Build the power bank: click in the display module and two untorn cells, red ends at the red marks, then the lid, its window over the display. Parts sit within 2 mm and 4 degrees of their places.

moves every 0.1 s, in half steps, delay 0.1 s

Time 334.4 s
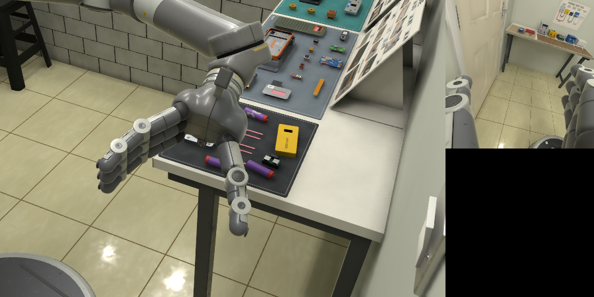C540 R489621369470529409405480525152t500408676i530590678m500590678r470590678e441607503

hold
Ri500503499r500503499
Ri500513494r500513494
Ri500520490r500520490
Ri500528482r500528482
Ri500522485r500522485
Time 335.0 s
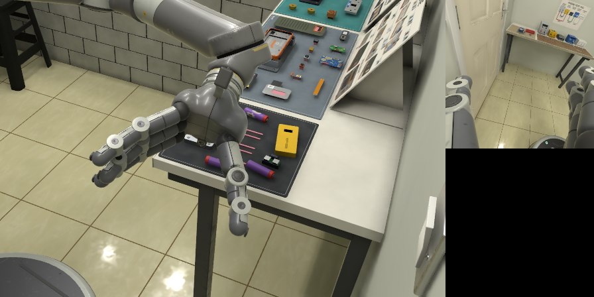C540 R488621369470529409405480525152t500408676i530609669m500590678r470609669e441607503

Ri500515489r500515489
Ri500507494r500507494
hold
Rt500501500m500499500
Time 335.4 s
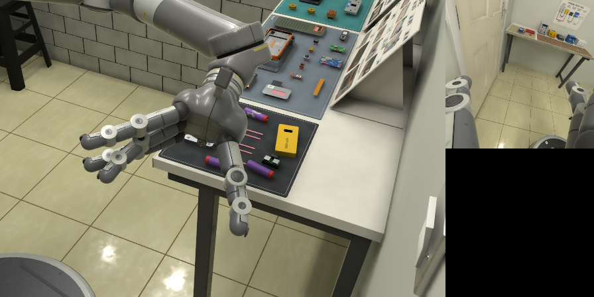C540 R488621369470529409405480525152t500407676i530622660m500590678r470622660e441607503

R502506507501494498500t500509500m500491500
R507516519502486499500t500512500m500488500
R513524540507472498500t500511500m500489500
R520526558512458495500t500509499m500490499
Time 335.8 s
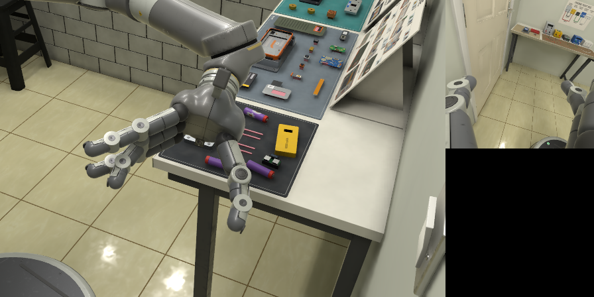C540 R490624372477531408404480518140t500417677i530620661m500580679r470620661e439608505

R525526570514448496500t500508499m500489499
R526526573516444496500t500507500m500489500
R526524566515448498500t500506500m500488500
R522518557513454500500t500507500m500488500e458410544
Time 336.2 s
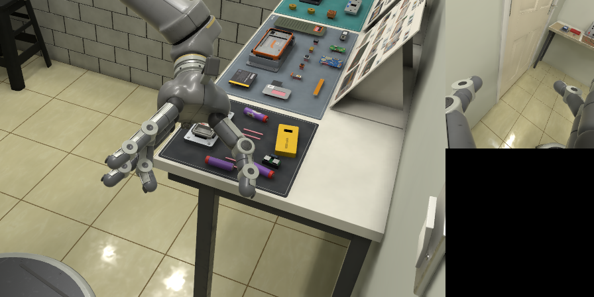C540 R497631388518542411405483473116t500426676i530620661m500565678r470620661e421595524

R520516552512458502500t500508500m500488500e470406529
R515512540508468500500t500508500m500488500e485408514
R509506526506480500500t500509500m500488500e494424505
R509506519506484502500t500509500m500488500e504428495
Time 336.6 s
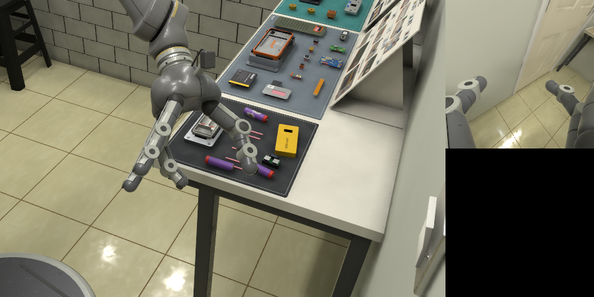C540 R501633397538547420414485450093t500435676i530620661m500551678r470620661e417577528

R509506517504486501500t500509500m500488500e507424490
R504504516504488501500t500510500m500488500e506436487
R504506516504488501500t500510500m500495500e496470499
R507506517504486501500t500510500m500495500e492510506
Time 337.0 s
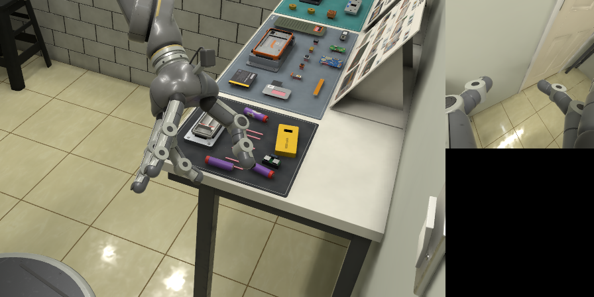C540 R502635400544550425419486443072t500444676i530620661m500539678r470620661e417566527

R509506517504486501500t500511500m500496500e485542514
R512506522506480502500t500511500e480568517
R516512538507468504500t500512500
R522516551509456505500t500502499m500495499
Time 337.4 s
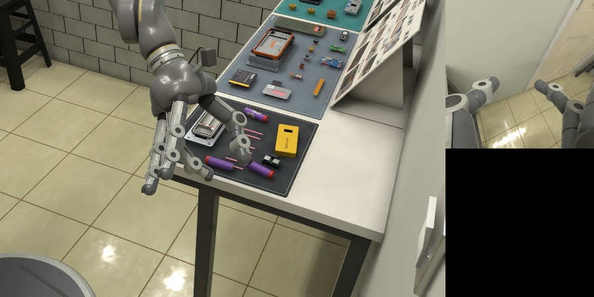C540 R505637405553553434428487432056t500455676i530620661m500535678r470620661e414573529

R530520561510448507500t500510498i500502498m500483496r500502498e492578500
R532522566512444510500t500505499i500504496m500501500r500504496e510552488
R534524567511442512500t500511498i500503498m500490497r500503498e528522483
R534524569510440514500t500501501i500505496m500509502r500505496e547496475
